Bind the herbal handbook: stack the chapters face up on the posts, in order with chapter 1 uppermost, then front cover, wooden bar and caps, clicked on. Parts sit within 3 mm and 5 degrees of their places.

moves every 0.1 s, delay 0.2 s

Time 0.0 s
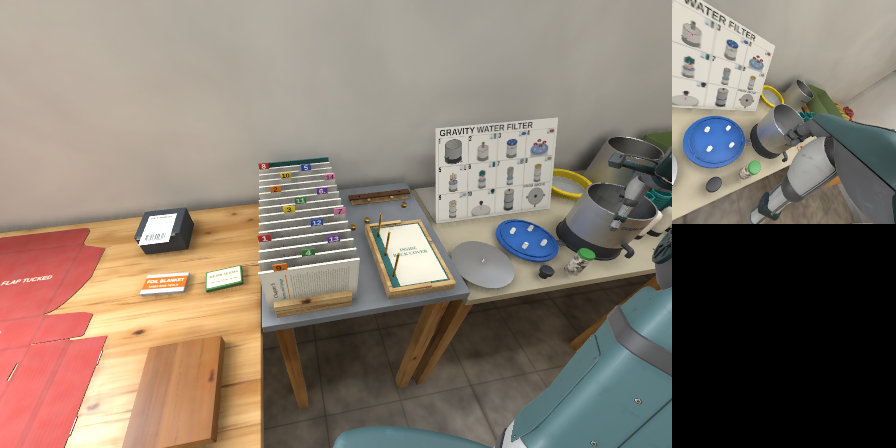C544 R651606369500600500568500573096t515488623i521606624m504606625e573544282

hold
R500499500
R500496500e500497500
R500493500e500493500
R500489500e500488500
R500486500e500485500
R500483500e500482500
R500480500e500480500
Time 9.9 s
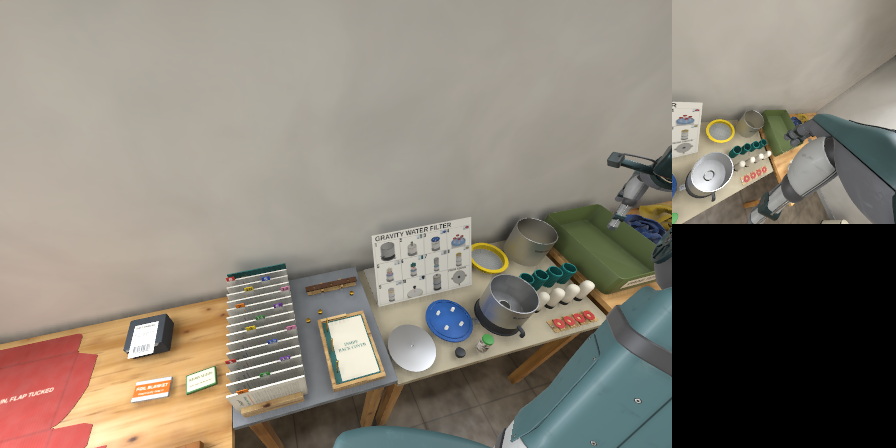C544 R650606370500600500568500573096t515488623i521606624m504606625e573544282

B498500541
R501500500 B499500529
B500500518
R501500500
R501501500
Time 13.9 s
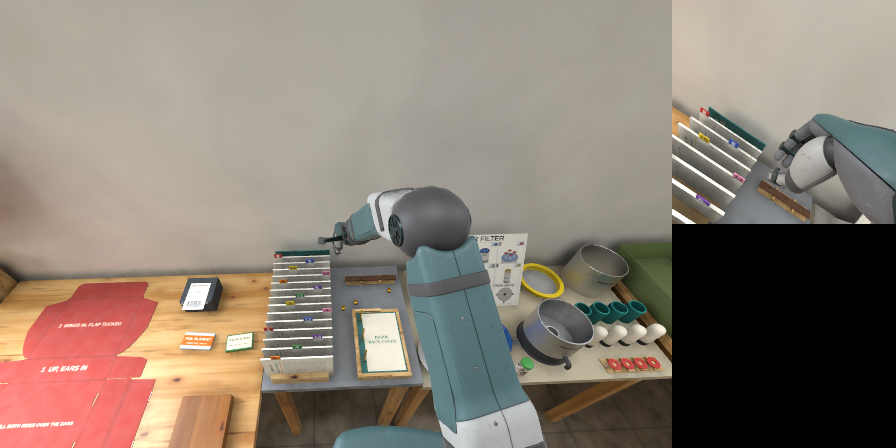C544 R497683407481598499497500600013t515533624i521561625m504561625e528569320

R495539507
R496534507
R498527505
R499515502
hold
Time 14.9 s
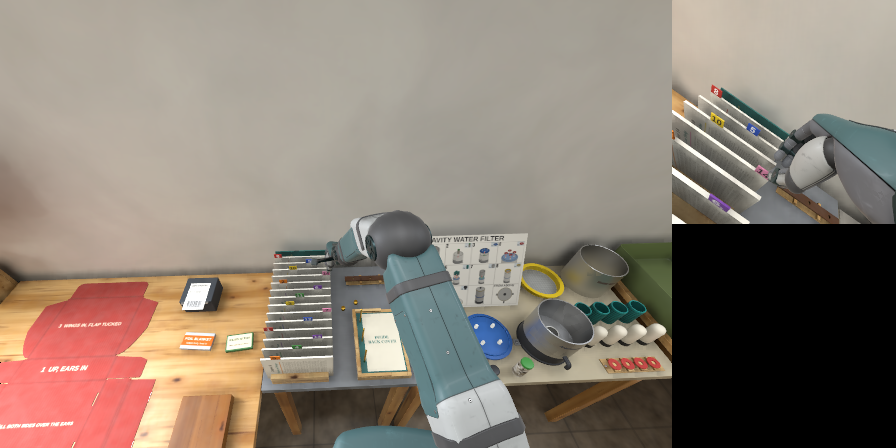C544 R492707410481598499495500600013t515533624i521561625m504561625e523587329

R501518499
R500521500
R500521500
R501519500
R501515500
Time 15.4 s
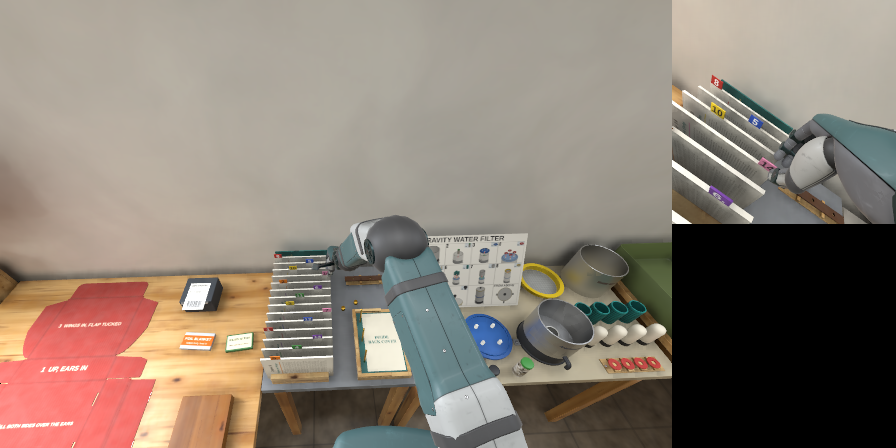C544 R493713410481598499495501600013t515533624i521561625m504561625e523592331

R500508500
R500503500
hold
Rt500506500i500496500m500496500
hold
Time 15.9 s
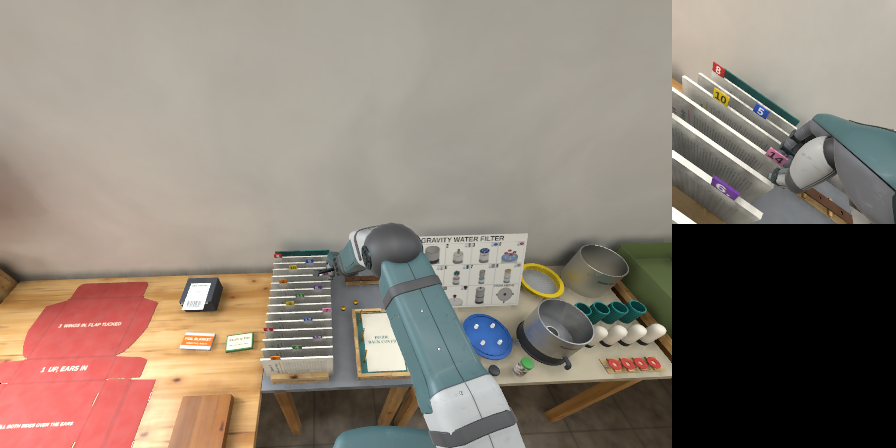C544 R493719410481598499495500600013t515533624i521561625m504561625e523597332

Rt500506500i500495500m500496500
Rt500505500i500495500m500496500
Rt500505500i500495500m500496500
Rt500500499i500500499m500495501
Rt500504499i500497499m500501500
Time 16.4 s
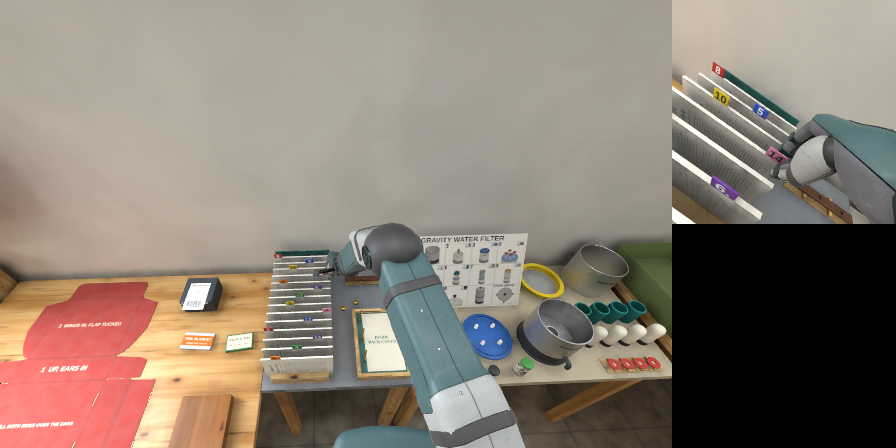C544 R493719410481598499495500600002t515539625i521556626m504555625e523597333

Rt500508497i500495498m500500499
Rt501512496i499492497m500500498
Rt501512496i499491497m500498499
R501500500
R509500500500500499500
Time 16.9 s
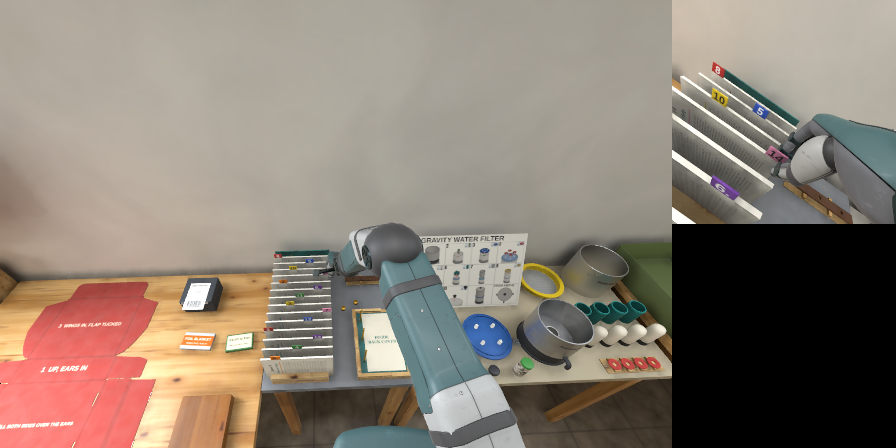C544 R493719410481598499495500600000t515541624i521556626m504553624e523597333

R519499500501500498500t501510497i499490497
R525499501501500497500
R524499501500500497500t501508498i499492498
R514500501t500503499i500498499
Rt500499500i500502500m500501500
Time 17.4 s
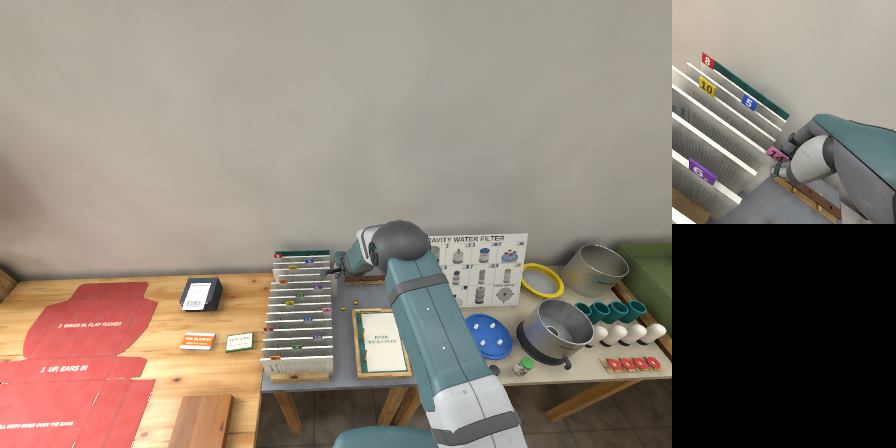C544 R500719410484599500496500600000t515541625i521556626m504552624e525596333

R501501500t500497499i500504499m500504500
Rt500495499i500505499m500506500
Rt500494500m500506501
Ri500502500m500505501
Rt500498500
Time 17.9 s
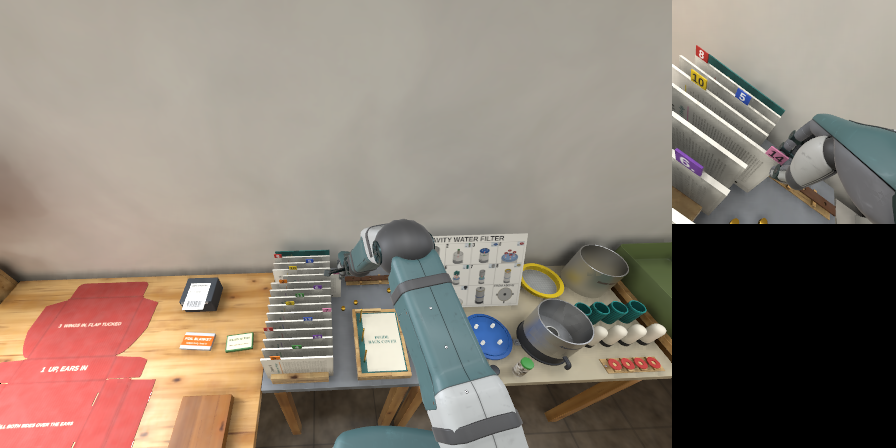C544 R503719410485599499496500600006t515537624i521560625m504556624e527595333

Ri500499500
R495504499
R486513499500500502500
R483516499500500502500t500504500i500495500m500496500
R489510499
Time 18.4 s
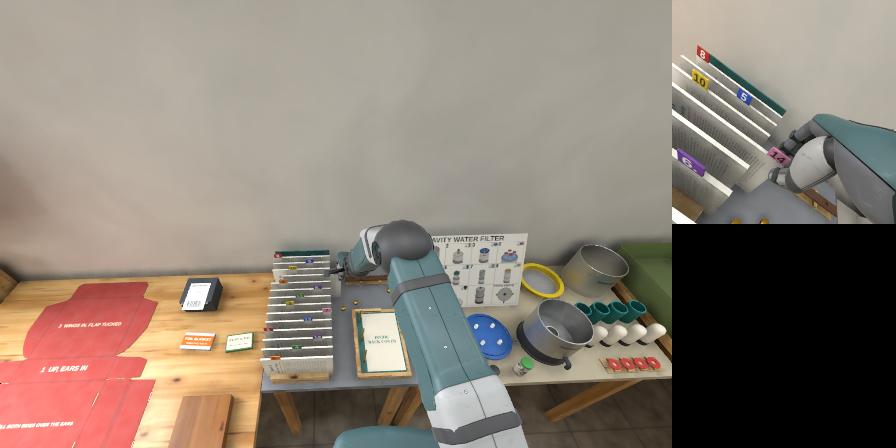C544 R500722410484599499496500600011t515534624i521561625m504560625e526598334

Rt500504500i500495500m500496500
Rt500504500i500495500m500496500
Rt500504500i500495500m500496500
Rt500500499i500498500m501500500
Rt500504498i500497498m500500499
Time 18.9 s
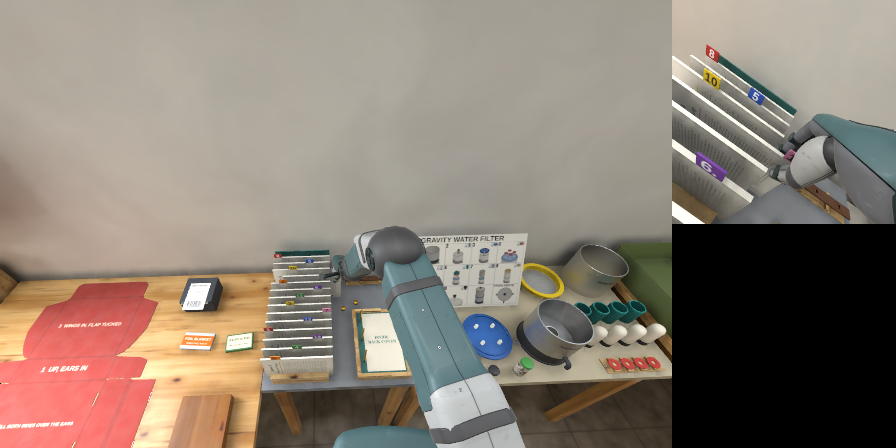C544 R497724410483599499495500600002t515537625i521555626m504555625e524600334

Rt501509497i499495498m500499499
Rt501512496i499493497m500497498
Rt501510497m500497499
R500493500
R500482500
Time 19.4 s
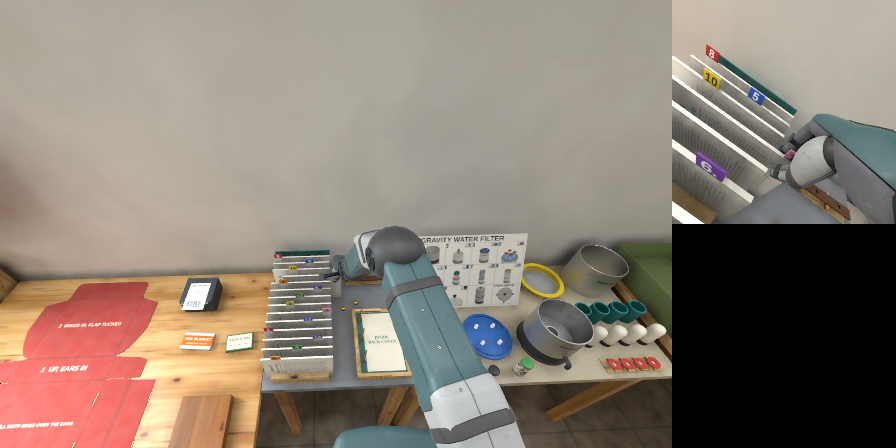C544 R498724410483599499495500600001t515539624i521554626m504555625e524600334

R500467501
R500455500
R500444500
R500438500
R502435500
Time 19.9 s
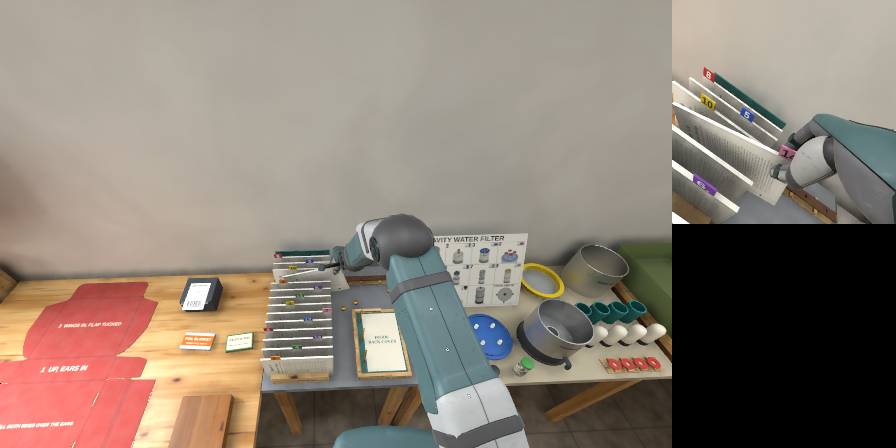C544 R498710410483599500495500600001t515538624i521554625m504554625e525590331

R505436500
R514441500500500498500
R526449500500501497500
R532462499500504499500
R531476496500508503500
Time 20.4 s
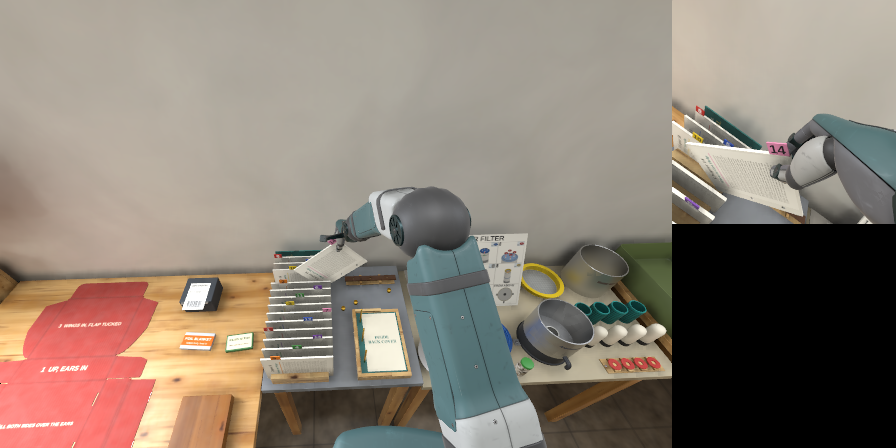C544 R502679410485599500496499600001t515538624i521554625m504554625e529569320

R525489493501513507500
R518499490503517512500
R514504488503520516500
R512505486503521517500
R512504485504520518500
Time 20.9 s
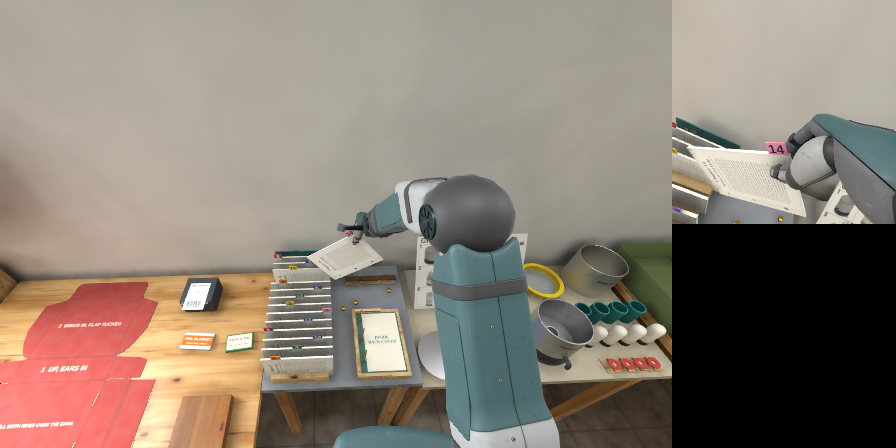C544 R514670407474596507517497599001t515538624i521554625m504554625e536559313

R512503484504520518500
R513501482504520519500
R513500481504519519500
R513499480504519519500
R514498480504518519500
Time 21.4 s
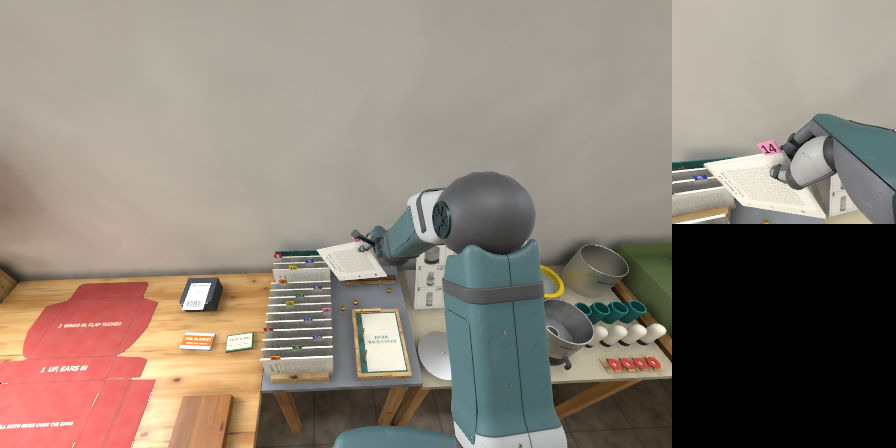C544 R519671400451583527551503586001t515538624i521554625m504554625e539556311

R514496478504518520500
R514494477504518520500
R514496477504517520500
R514500477503517521500
R513506479502517521500
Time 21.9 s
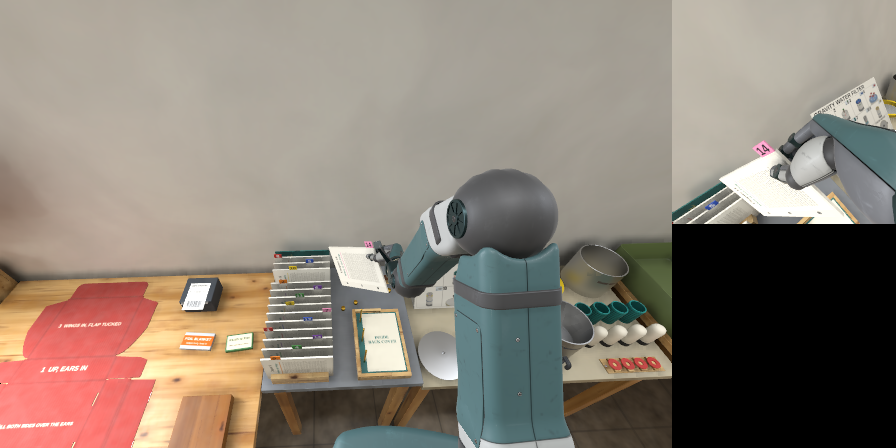C544 R526669390438560550572519567001t515538624i521554625m504554625e542554308

R512512481501516522500
R512518482501516522500
R513520482500516522500
R513520481500516522500
R513518480500516522500
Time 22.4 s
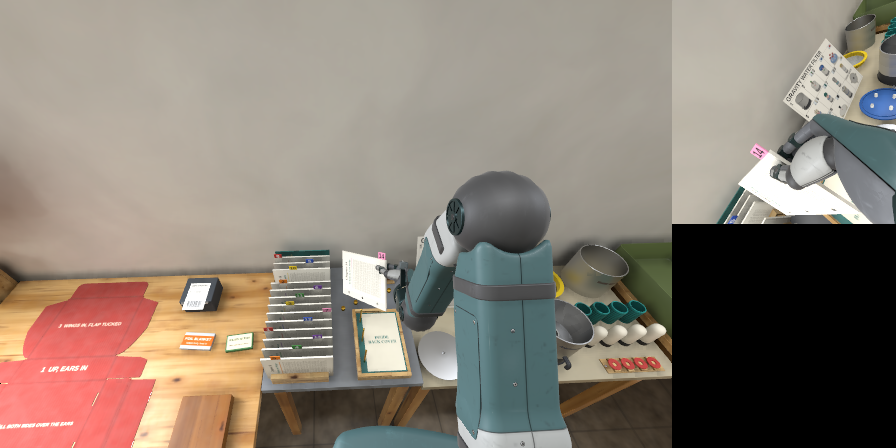C544 R533673380437534570576546546001t515538624i521554625m504555625e543557311

R513517478500516522500
R513516478500516522500
R513516477501516522500
R513516476501516522500
R512519475501516522500
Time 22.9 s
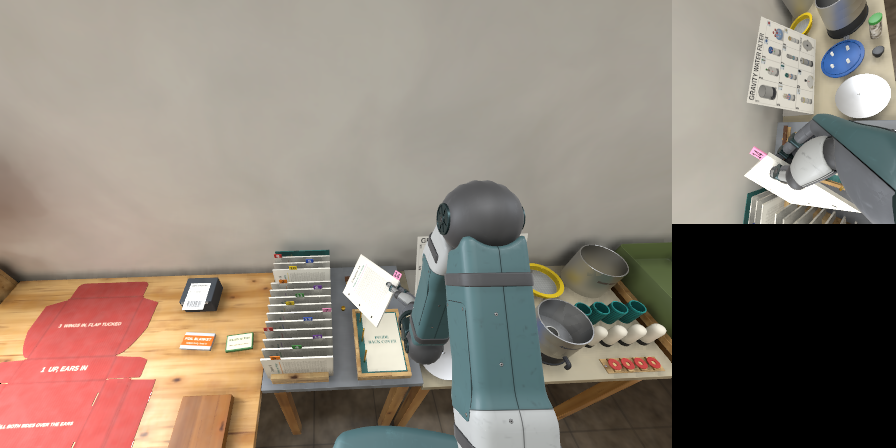C544 R540681370451512586563573525001t514538624i521553625m504555625e545566320

R511524476502515523500
R510532476503515523500
R509539475503515523500
R508542472503513522500i500495498m500496498
R507540470504511519500
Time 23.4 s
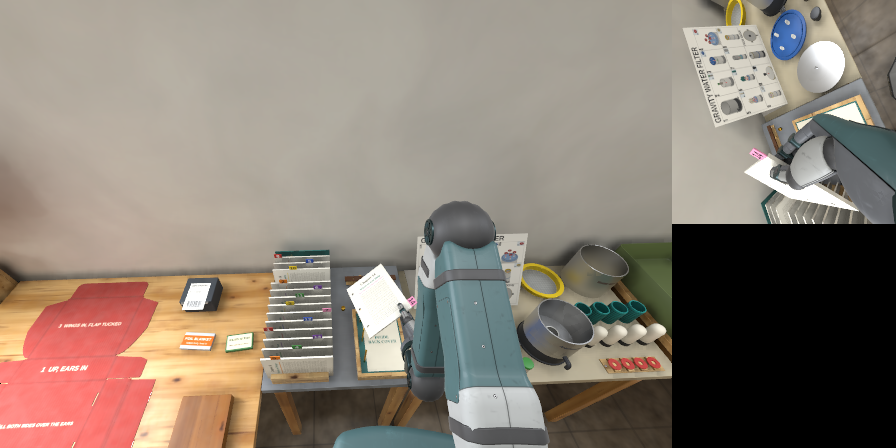C544 R546693358475494597535593515001t514537624i521553625m504555625e547584331

R505535472504508514500
R503528478504505508500
R502518486503502504500
R501508493
hold
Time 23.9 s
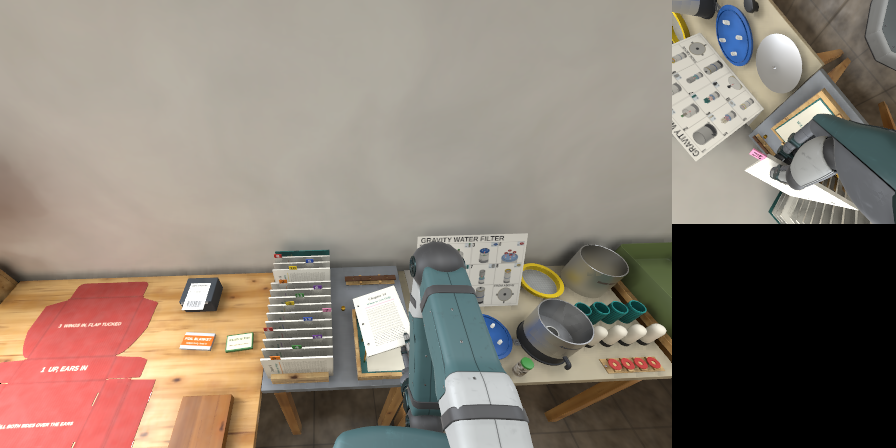C544 R550710345492484598513598517002t514537624i521553625m504556625e547615339

hold
R504502507496501501500
R508503512493503501500
R507502511
R503501504498501500500
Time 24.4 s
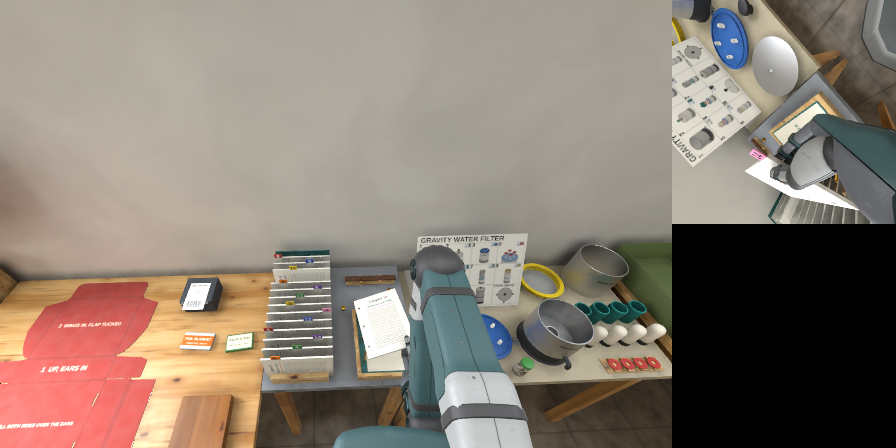C544 R551712346494487599512598514002t514537624i521553625m504556625e548618339

hold
hold
R500505499
R500509498
R498509497
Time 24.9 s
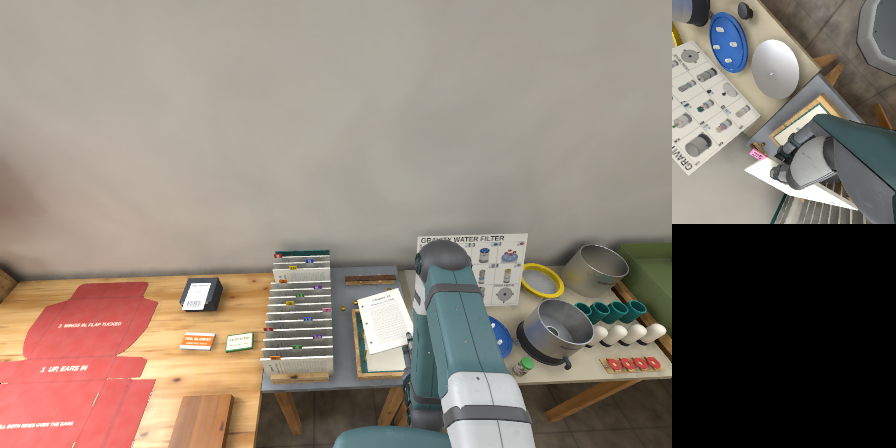C544 R553713348495490599512599511002t514537624i521553625m504556625e550614339

R497506496500499500500
R496504496t503511496m501495498
R495504497500498500500
R492503494500497500500
R491502492500497500500
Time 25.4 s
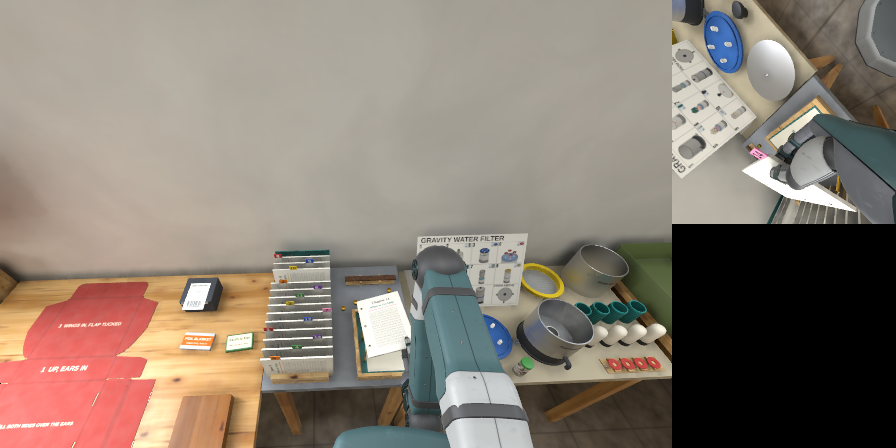C544 R551717346494490599512599511001t514537624i521553625m504555625e549618339

R494506493502498500500
R498511496505499500500
R501515498506500500500
R502515499505500500500
R502515499505500500500
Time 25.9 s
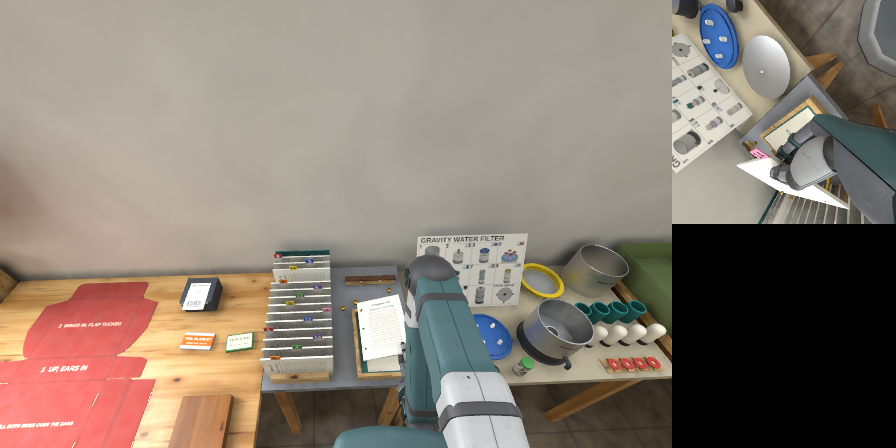C544 R549720344491486599512598515001t514537624i521553625m505556625e546625339

R501514498505500500500
R501509498
R501503499501500500500
hold
R500500500
